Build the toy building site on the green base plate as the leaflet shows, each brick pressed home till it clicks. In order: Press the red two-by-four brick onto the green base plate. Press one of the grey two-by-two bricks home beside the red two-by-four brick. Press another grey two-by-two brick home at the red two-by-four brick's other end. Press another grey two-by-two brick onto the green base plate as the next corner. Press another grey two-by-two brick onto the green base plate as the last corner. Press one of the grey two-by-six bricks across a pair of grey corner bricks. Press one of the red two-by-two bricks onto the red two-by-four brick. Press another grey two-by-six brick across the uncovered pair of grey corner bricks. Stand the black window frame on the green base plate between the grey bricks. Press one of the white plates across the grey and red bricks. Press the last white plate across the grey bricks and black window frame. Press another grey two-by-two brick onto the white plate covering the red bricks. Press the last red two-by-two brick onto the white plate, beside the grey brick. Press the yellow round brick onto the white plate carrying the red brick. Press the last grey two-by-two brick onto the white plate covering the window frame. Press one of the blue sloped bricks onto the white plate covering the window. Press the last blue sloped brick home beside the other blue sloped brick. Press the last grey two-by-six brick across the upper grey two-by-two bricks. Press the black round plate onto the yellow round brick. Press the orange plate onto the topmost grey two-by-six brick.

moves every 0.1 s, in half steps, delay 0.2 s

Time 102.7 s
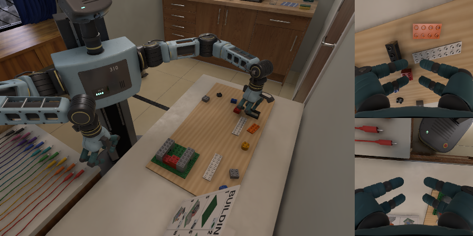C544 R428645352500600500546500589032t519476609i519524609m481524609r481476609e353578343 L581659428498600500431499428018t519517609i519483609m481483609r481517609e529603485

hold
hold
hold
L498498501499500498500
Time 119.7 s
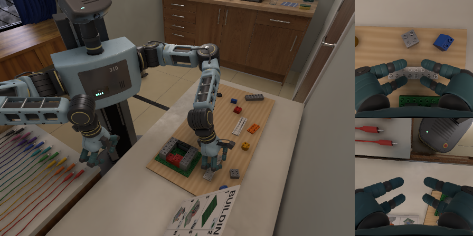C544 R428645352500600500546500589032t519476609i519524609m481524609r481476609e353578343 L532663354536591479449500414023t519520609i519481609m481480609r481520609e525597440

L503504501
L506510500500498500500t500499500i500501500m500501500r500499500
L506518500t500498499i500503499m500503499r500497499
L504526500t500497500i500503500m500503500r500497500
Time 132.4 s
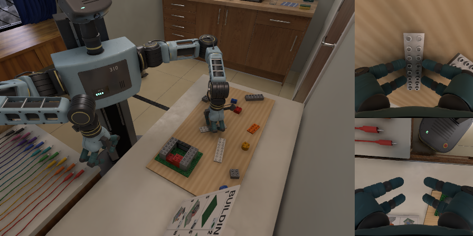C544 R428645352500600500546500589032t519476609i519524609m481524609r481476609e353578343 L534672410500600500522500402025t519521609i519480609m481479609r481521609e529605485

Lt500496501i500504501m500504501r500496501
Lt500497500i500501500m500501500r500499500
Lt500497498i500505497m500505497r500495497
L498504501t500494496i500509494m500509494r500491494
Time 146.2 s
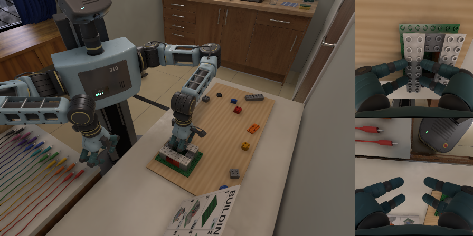C544 R428645352500600500546500589032t519476609i519524609m481524609r481476609e353578343 L498660376500600500447500415020t519518609i519482609m481482609r481518609e528599447

L499506503
L499508503
L499510503
L499516503
L501520502
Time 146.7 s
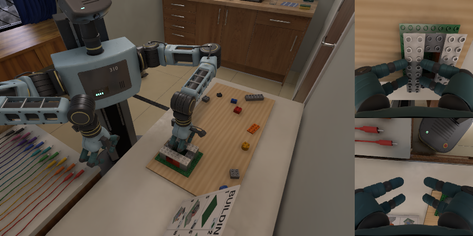C544 R428645352500600500546500589032t519476609i519524609m481524609r481476609e353578343 L498660377500600499447500415020t519518609i519482609m481482609r481518609e528599447

L501524502
L501528502
L501534502
L501536502
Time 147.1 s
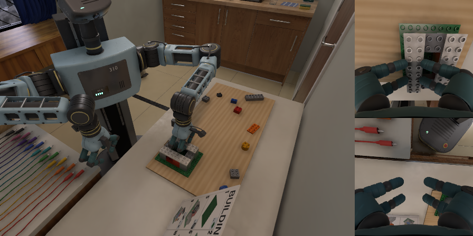C544 R427645352500600500546500589032t519476609i519524609m481524609r481476609e353578343 L498661377500600499447499415020t519518609i519482608m481482608r481518608e528600447

L501538502
L501536502
L501532502
L501524502
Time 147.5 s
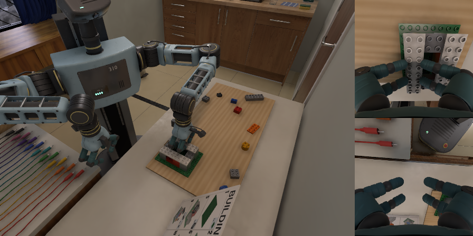C544 R427645352500600500546500589032t519476609i519524609m481524609r481476609e353578343 L498661376500600498447499415020t519518608i519482607m481482606r481518607e528600447

L501520502e499498498
L501514502
L501508502
L499504503
L499500503
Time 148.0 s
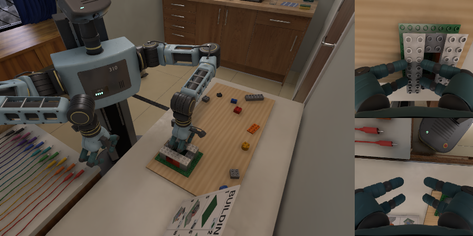C544 R427645352500600500546500589032t519476609i519524609m481524609r481476609e353578343 L498661376500600499447499415020t519518608i519482607m481482607r481518607e528599447

L499498503
hold
hold
hold
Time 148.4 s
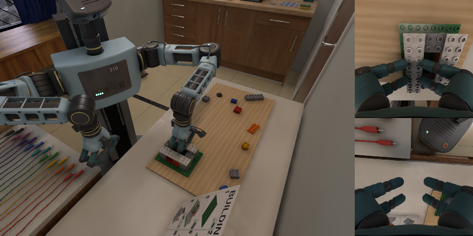C544 R428645352500600500546500589032t519476609i519524609m481524609r481476609e353578343 L498661376500600500447500415020t519518608i519482608m481482608r481518608e528599447

hold
L499498503
L499496503
hold
L500496500
L500496500498500501500
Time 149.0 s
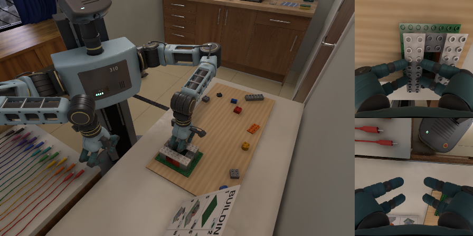C544 R428645352500600500546500589032t519476609i519524609m481524609r481476609e353578343 L498660377500600499447500415020t519518609i519482609m481482609r481518609e528599447

hold
hold
hold
L499500503500502500500
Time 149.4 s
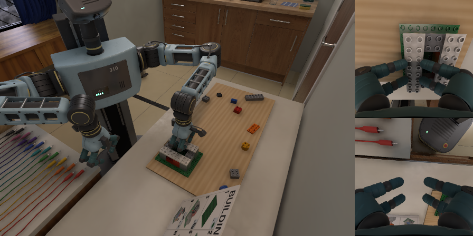C544 R428645352500600500546500589032t519476609i519524609m481524609r481476609e353578343 L498660377500600499447499415020t519518609i519482609m481482609r481518608e528599448

L498502501502502499500
hold
L498506501
L499508503
L499510503
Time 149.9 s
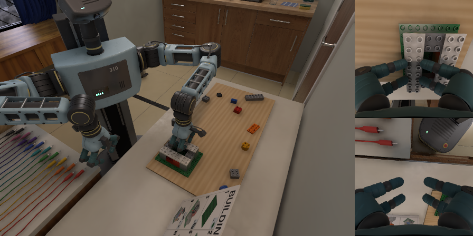C544 R428645352500600500546500589032t519476609i519524609m481524609r481476609e353578343 L498660376500600500446500416020t519518609i519482609m481482609r481518608e528599447

L499514503
L499520503i500511492m500511492r500490494
L499526503
L499532503
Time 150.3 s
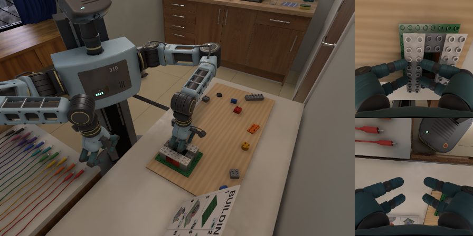C544 R428645352500600500546500589032t519476609i519524609m481524609r481476609e353578343 L498660376500600500446500416020t519518609i519482609m481482609r481518608e528599447

L498536501i500510495m500510495
L498540501
hold
hold
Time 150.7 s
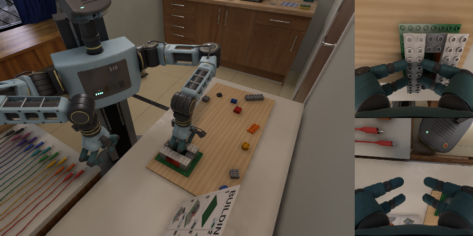C544 R427644352500600500546500589032t519476609i519524609m481524609r481476609e353578343 L498661377500600499446499416020t519519608i519483606m481483605r481519608e528599447

L498532501
L501502497500500500500
hold
hold
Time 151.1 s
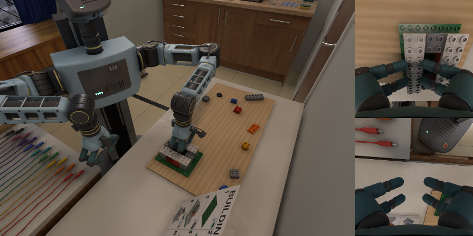C544 R427645352500600500546500589032t519476609i519524609m481524609r481476609e353578343 L498661377500600499446499416020t519519608i519483605m481483605r481519608e528599447

R500500500
hold
L502504499
L501502502
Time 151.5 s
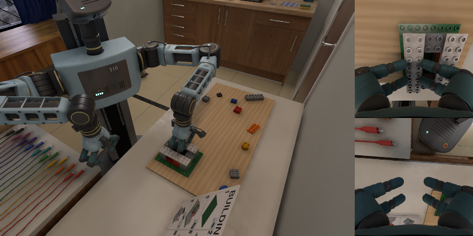C544 R428645352500600500546500589032t519476609i519524609m481524609r481476609e353578343 L498661376500600499446499416020t519518608i519482607m481482607r481518608e528599447

hold
L500500504
L500498504i500511493
Lm500511493
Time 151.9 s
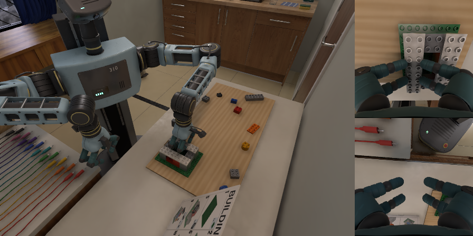C544 R428645352500600500546500589032t519476609i519524609m481524609r481476609e353578343 L498661376500600499446499416020t519518608i519482608m481482608r481518608e528599447

hold
L499498503500500500500
L499500503502500499500
hold
hold
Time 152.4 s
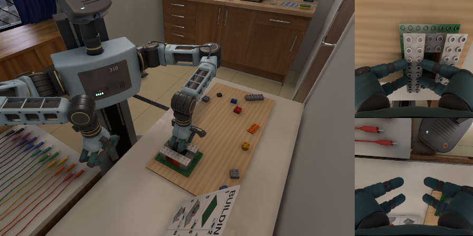C544 R428645352500600500546500589032t519476609i519524609m481524609r481476609e353578343 L498660377500600499446499416020t519518609i519482608m481482608r481518609e528599448

L498500501
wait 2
L498498501
hold
L498496501
L499496503t500494497i500512492m500512492r500490495
L499494503498500501500
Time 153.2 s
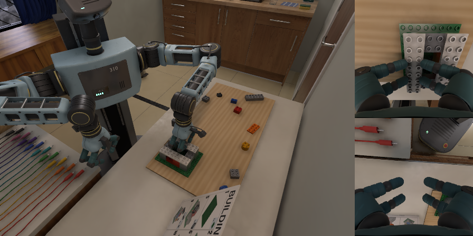C544 R428645352500600500546500589032t519476609i519524609m481524609r481476609e353578343 L498660377500600500446500416020t519518609i519482608m481482608r481518609e528599447

L499496503496500502500
L499496503
hold
hold
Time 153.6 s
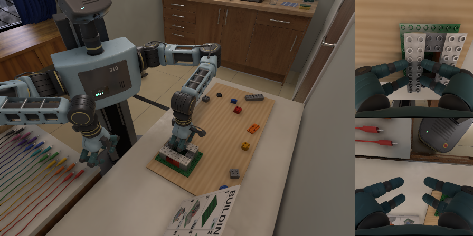C544 R428645352500600500546500589032t519476609i519524609m481524609r481476609e353578343 L498660377500600499446499416020t519519610i519483608m481483608r481519610e528599448

hold
L499500503493500505500
L501502502490500508500
L501504502490500508500
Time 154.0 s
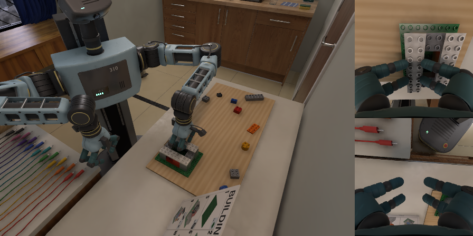C544 R428645352500600500546500589032t519476609i519524609m481524609r481476609e353578343 L498660377499600498446498416020t519519610i519483607m481483607r481519610e528599448

L501506502
L499508503
L498510501
L498514501
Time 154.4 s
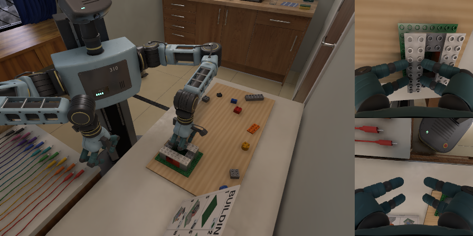C544 R428645352500600500546500589032t519476609i519524609m481524609r481476609e353578343 L498660377496600494446493416020t519519610i519483607m481484607r481519610e529600451

L499520503
L498524501t500492495i500509494m500509494r500488493
L498530501500500500500
L498534501t500491494i500508498m500507498r500487492
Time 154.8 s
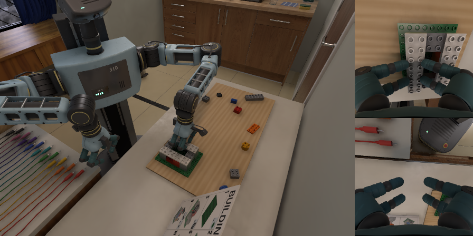C544 R428645352500600500546500589032t519476609i519524609m481524609r481476609e353578343 L498661377496600493447492416020t519520610i519484605m481485605r481520610e529601451

L498538501
hold
hold
L498528501
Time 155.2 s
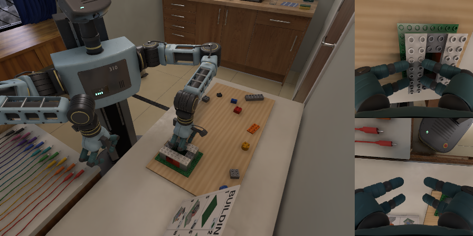C544 R427645352500600500546500589032t519476609i519524609m481524609r481476609e353578343 L498662377496600492447491416020t519520609i519484604m481485604r481520609e529601451

L498520501
L498514501
L499508503
L499502503
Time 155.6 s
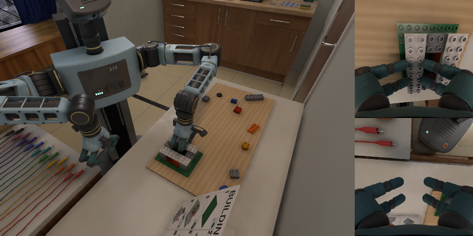C544 R427645352500600500546500589032t519476609i519524609m481524609r481476609e353578343 L498662377495600493447491416020t519520609i519484605m481484605r481520609e529601451

L499496503
L499494503
L499492503
hold
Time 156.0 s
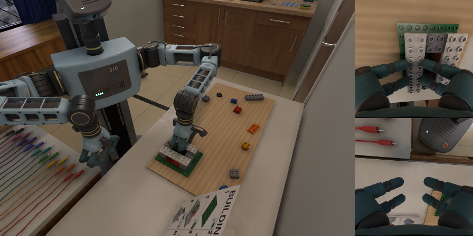C544 R428645352500600500546500589032t519476609i519524609m481524609r481476609e353578343 L498662377496600494447492416020t519520609i519484607m481484606r481520610e529601451

L498494501
Li500510494m500509494
hold
hold
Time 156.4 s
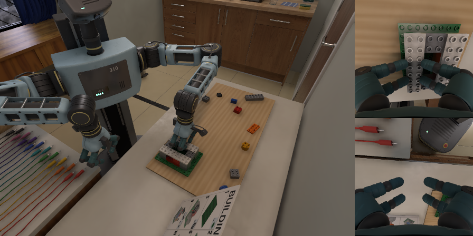C544 R428645352500600500546500589032t519476609i519524609m481524609r481476609e353578343 L498661377496600494447492416020t519519609i519483608m481483608r481519610e529601451

hold
L499500503t500495497i500507496m500506496r500492495
L499504503t500499499i500502499m500502499r500498499
Lt500502500i500498500m500498500r500502500
Lt500503500i500497500m500497500r500503500
L498498501
L498492501
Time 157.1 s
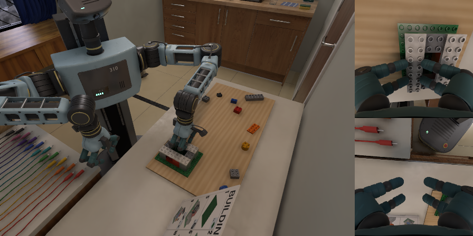C544 R428645352500600500546500589032t519476609i519524609m481524609r481476609e353578343 L498661377496600493447492416022t519520609i519482608m481483607r481520610e529601451

L499484503
L499478503501500502500t500494500i500505501m500503502r500493499
L496480506503500503500t500489500i500510501r500489499
L492486508509500507500i500507501m500504501r500494499
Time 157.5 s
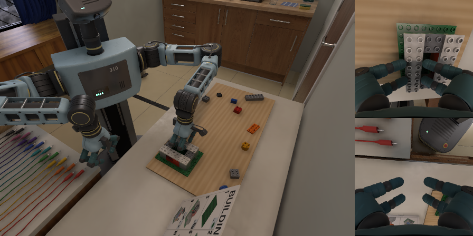C544 R428645352500600500546500589032t519476609i519524609m481524609r481476609e353578343 L498660377496600493447492416024t519521609i519481608m481481608r481521610e529600452

L487492514515500511500t500497500i500499500m500505500r500495500
L483496520523500514500t500503500m500505500r500497500
L481498521524500516500t500499499i500501499m500501499r500499499
L484498518521500513500t500495497i500507497m500503497r500497497
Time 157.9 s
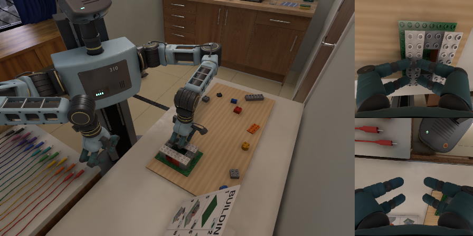C544 R428645352500600500546500589032t519476609i519524609m481524609r481476609e353578343 L497658379491600500447495415013t519513609i519484609m481487609r481513609e529600450

L488502514513502510500t500496500i500505500m500502500r500498500
L492508508t500500501i500501500m500502500r500499500
L495512504t500498499i500503498m500505498r500495498
L499514503t500499500i500501500m500501500r500499500
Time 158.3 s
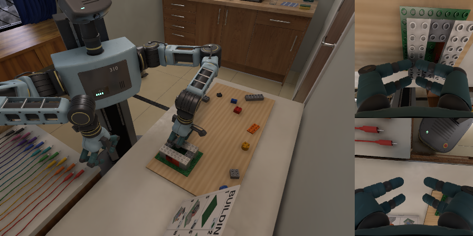C544 R428645352500600500546500589032t519476609i519524609m481524609r481476609e353578343 L495658381485599508447499415006t519510609i519489608m481489608r481510608e528601449

L499514503t500500501i500501501m500500501r500500501e499498498
L499514503t500501501r500502502
L499518503
L498524501t500502502i500499503
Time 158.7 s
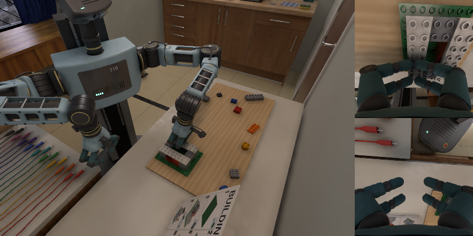C544 R428645352500600500546500589032t519476609i519524609m481524609r481476609e353578343 L495660381485599509446499416002t519509608i519491607m481490608r481509608e528601448

L498528501i500498504
L498530501t500503503i500498505
L497530499t500504504i500497507
Li500496508
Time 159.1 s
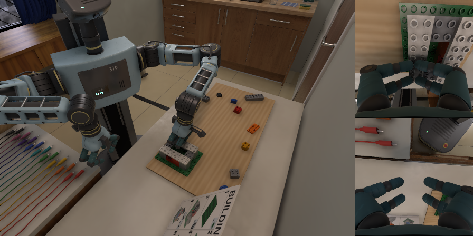C544 R428645352500600500546500589032t519476609i519524609m481524609r481476609e353578343 L495661381486599507447499416000t519508606i519492604m481490609r481510609e528601449

L497522499t500505505i500496509
L497516499t500505506i500495510
L499510498t500506507i500494511
L499504498i500493512
L499500498t500507506i500492512
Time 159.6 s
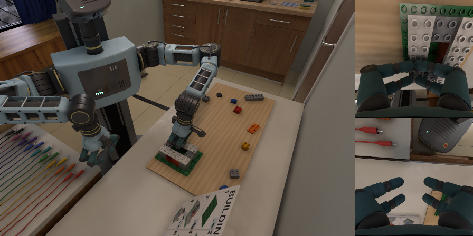C544 R428645352500600500546500589032t519476609i519524609m481524609r481476609e353578343 L495661382486599507447499415000t519508607i519492604m481490609r481510609e528601449

L499498498t500507506i500491512
L498492496503500501500i500490511
L497490499t500511504i500484509m500495500r500505500
L498488501t500521502i500472506m500486500r500514500
